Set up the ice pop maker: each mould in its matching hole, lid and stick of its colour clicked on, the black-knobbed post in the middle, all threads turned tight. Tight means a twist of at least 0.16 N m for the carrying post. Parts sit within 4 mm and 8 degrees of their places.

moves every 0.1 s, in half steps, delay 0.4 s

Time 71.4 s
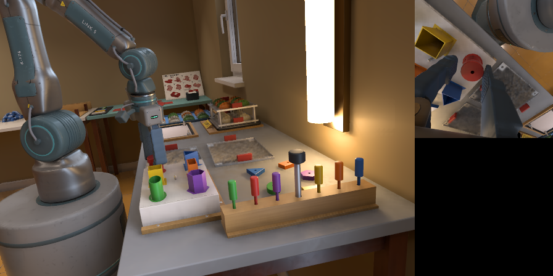C515 R452559442494599510447488584052e385433446

R575488474500472502500
R590504470500466500500
R600510466500466500500
R606514465500466500500
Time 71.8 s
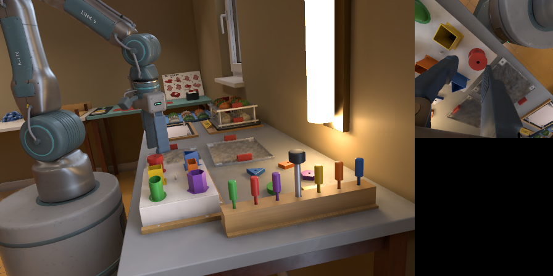C515 R456550441493599510445488583048e382433447

R606516465500466500500
R604516466500466500500
R604514466500468498500
R606514465500468498500
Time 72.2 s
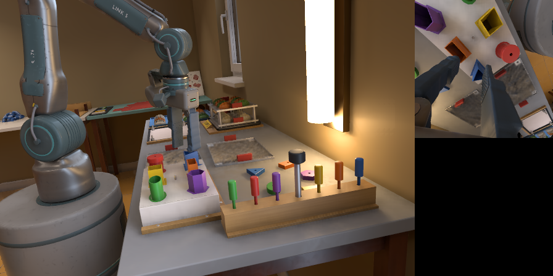C515 R476551434490599509428487568048e402434443

R606516465500466498500
R598524467500464500500
R588530470502464500500
R573538476502474498500
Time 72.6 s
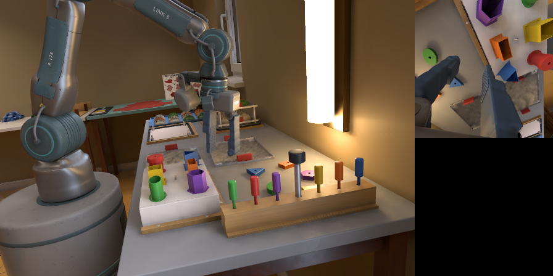C515 R498554427487599507414486549048e424440439

R558546481500488498500
R533544489
R516538496
R502520500499500496500
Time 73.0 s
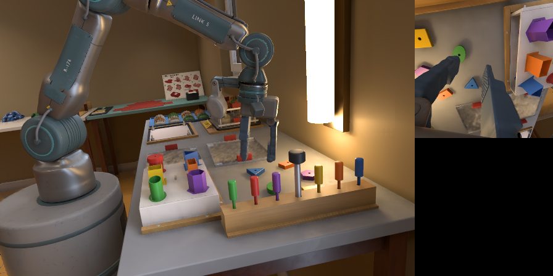C515 R518560420485599505405484526048e443451435

hold
hold
hold
R500510502
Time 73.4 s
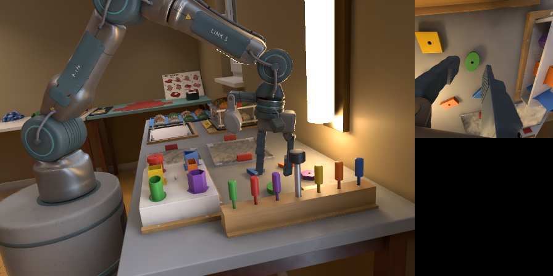C515 R524569418485599504404484523048e452458432

R500524502498502500500
R500538500498504500500
R500538500
R500532500
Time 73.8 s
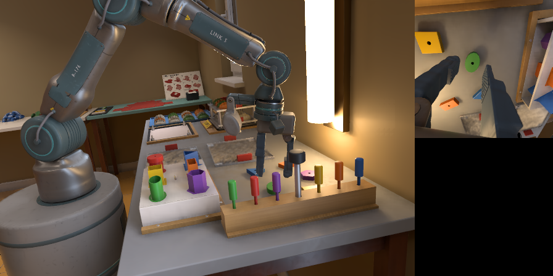C515 R524569418486599504404485523048e452458432

R502518500
R500508500
hold
hold
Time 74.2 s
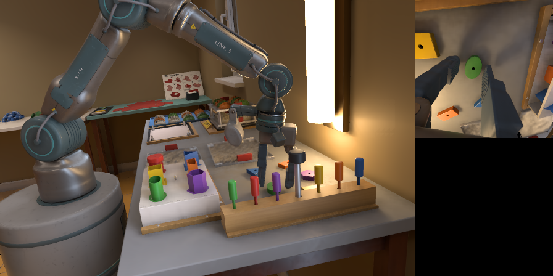C515 R525577418486599503404485525048e456461432

R498498500500500500460
R498498502500500500460
R498498502500500500460
hold
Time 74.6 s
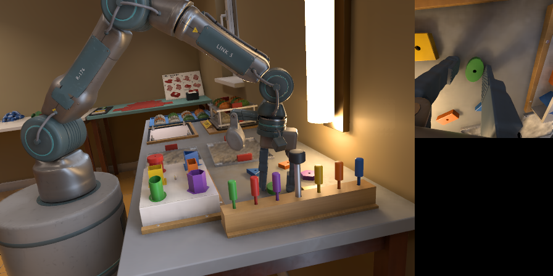C515 R525579418486599503404486525048e457462432

R498498500500500500466
hold
R496494501
R496480501
R494460501
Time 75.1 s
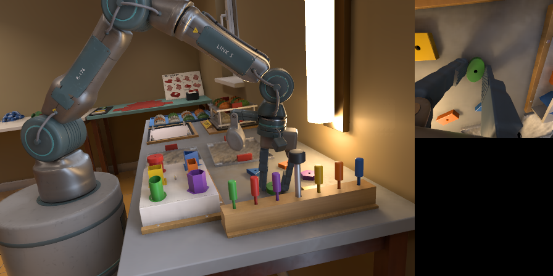C515 R526579418486599503404485525033e457462432

R485432496
R470412492
R445410486500494500500
R424422479500486502500
R407444474500480502500
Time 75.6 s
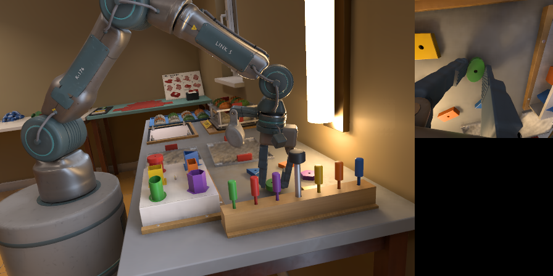C515 R525575418486599503404485525033e455461432

R396462470500480502500
R390474469500480502500
R390478469500480500500
R390480469500480500500
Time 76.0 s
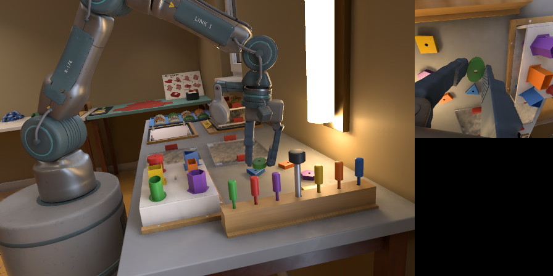C515 R516559415486599503403486521033e443451433

R388482469498480502500
R388482467498480502500
R390484469498478502500
R396488470500480502500
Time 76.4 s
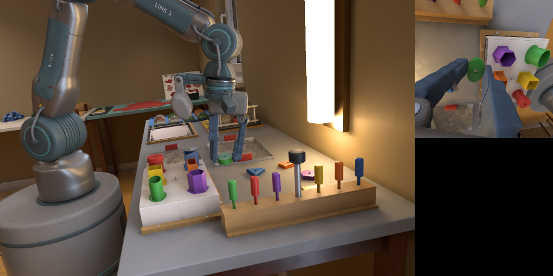C515 R494553409486599501401486507033e425441433

R407496474500482502500
R432508480498488502500
R458514488
R481512495
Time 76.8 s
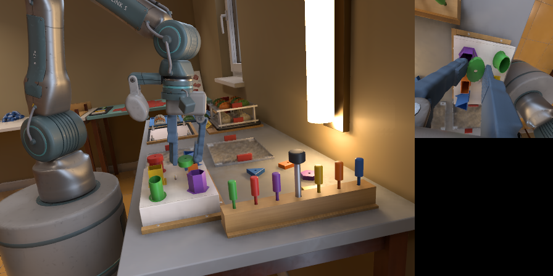C515 R472550402486599499401486492033e408436436

R494504499500500500500
hold
hold
R496506501
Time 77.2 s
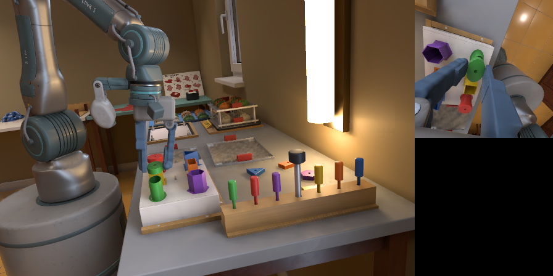C515 R458551398485599498402485484033e400434438

R498516502
R498520502
R498516502498500498500
R496514501
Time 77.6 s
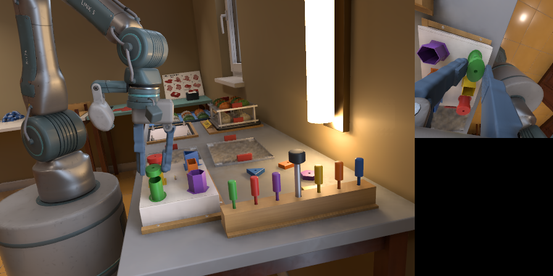C515 R457552398485599498402485484033e400434438

R496514501
R498516500
R498516500
R496516501
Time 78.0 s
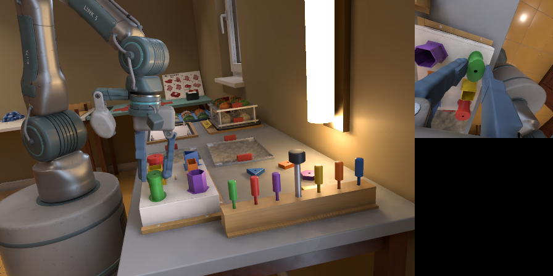C515 R457556398486599497402485484033e402434437

hold
hold
R496508501
R496504501500502502507
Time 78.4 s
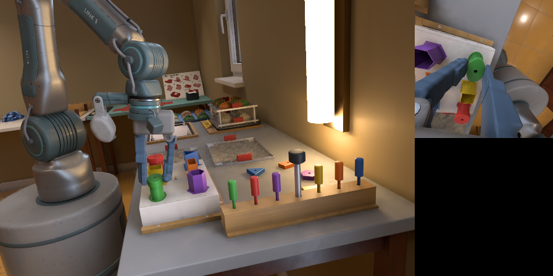C515 R457558398486599497402486484033e403434436

R496500501
R496498501500500502510
hold
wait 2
R496494501
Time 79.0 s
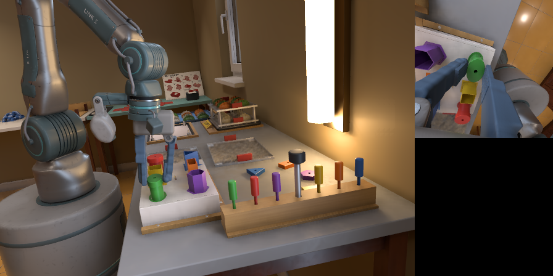C515 R457558398486599497402486485033e403435437

R494484501
R496470503
R512456514
R533452527500500500517
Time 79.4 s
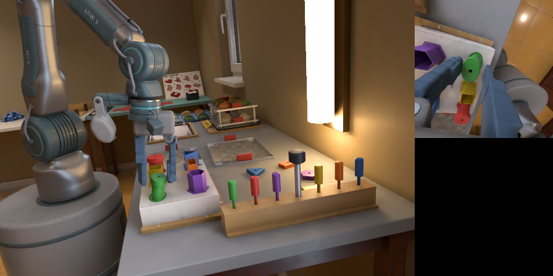C515 R457558398486599497402485484043e403435436

R560468545500496500500
R576492559500492500500
R585508566502490498500
R585512566502490498500
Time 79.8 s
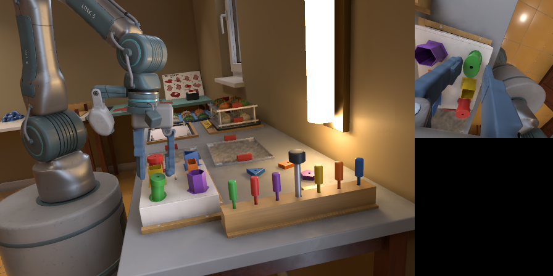C515 R457553398486599497402485484043e400434438

R585514566502492498500
R585514566502492498500
R585514566503492495500
R583514566503492495500
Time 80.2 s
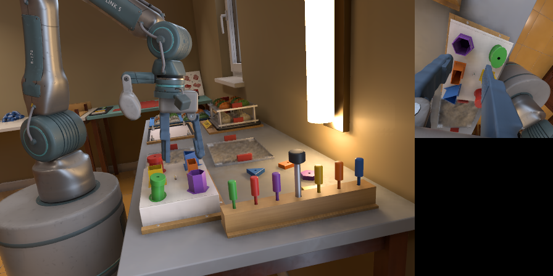C515 R472550409486599496403485480060e406435439

R585516566501494496500
R585518566502492498500
R583524562502492498500
R576532557501492496500
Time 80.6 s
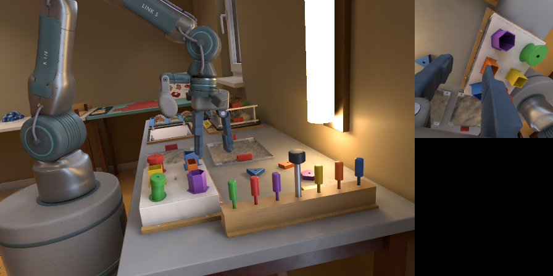C515 R490553422487599496404486474060e420439440

R560542547501494496500
R544548536
R525544520
R511536508
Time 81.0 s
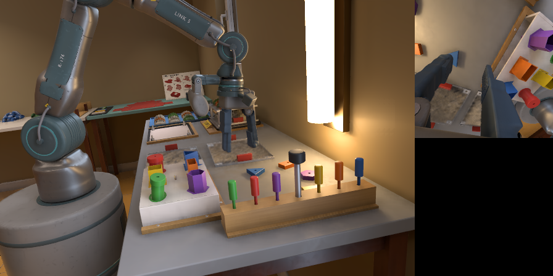C515 R507557435487599496406487469060e434445443

R502518502
R498506500
hold
hold
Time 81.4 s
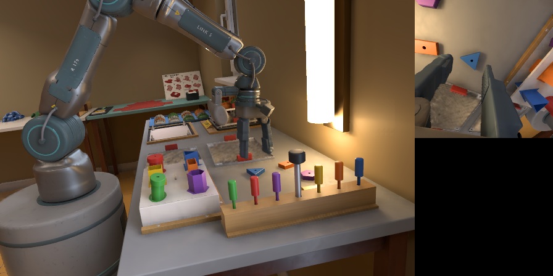C515 R518566443489599496407488466060e445451446

R494482499
R485466492500500500488
R464454475500502500500
R441454459500504500500
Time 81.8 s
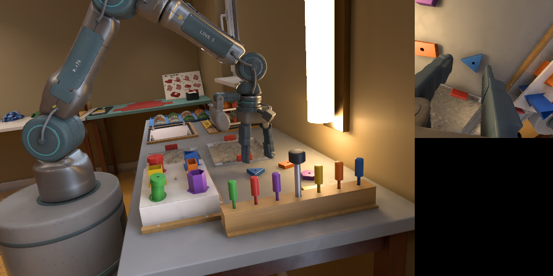C515 R518569443489599496407489466060e446452446

R423458445500506502500
R416462440498508502500
R414468439498508502500
R412472439498508502500
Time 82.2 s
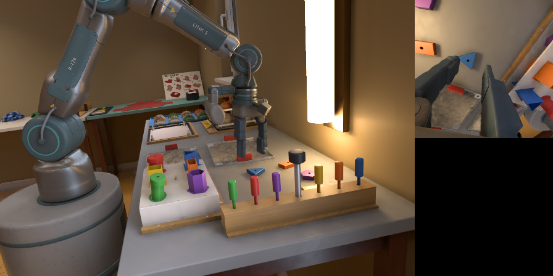C515 R514563440489599496406489467048e442449445

R409474437498508502500
R411472437498508502500
R411472437499508504500
R411474437499508504500
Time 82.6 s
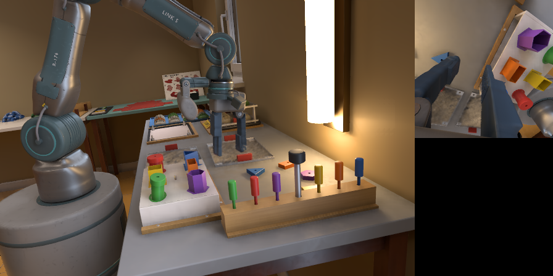C515 R497556427489599497405488472048e427441441

R411474437498508502500
R411474437498508502500
R416480442498508502500
R425488447499506504500
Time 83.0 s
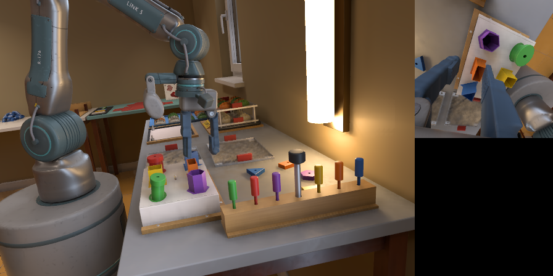C515 R479551414487599497403487477048e412436439

R444500462
R466506475498502502500
R482508489
hold
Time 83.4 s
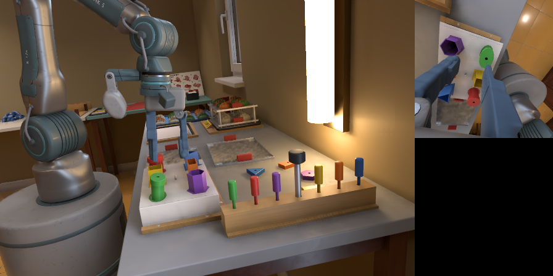C515 R462547402487599498402487483048e400434440

hold
hold
R500506502493498507500
R505514503488496514500
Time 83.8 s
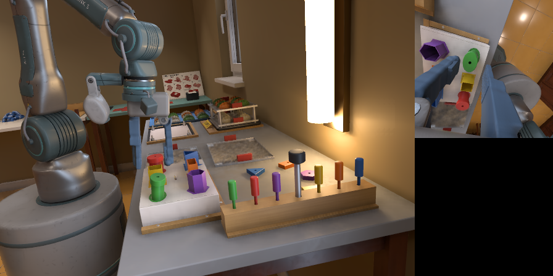C515 R456548397485599498402485484048e397433440

R509522505485494521500
R507524505483494521500
R503528504488496514500
R498528502495498507500
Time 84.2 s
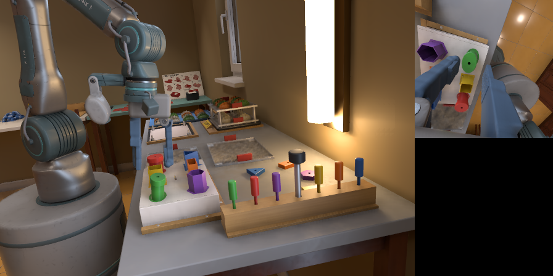C515 R456549398482598495403482484048e398434440

R498522500
R500516502
hold
hold
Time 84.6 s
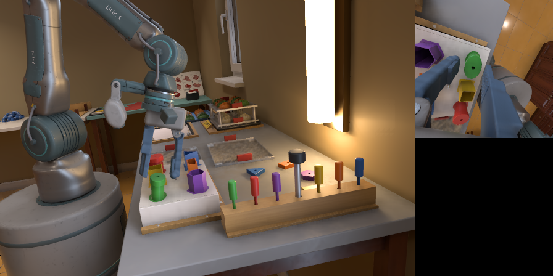C515 R458555398471594485407469483048e407435437

hold
R498498500500500498460
R498498500500500498460
R498498502500500500460
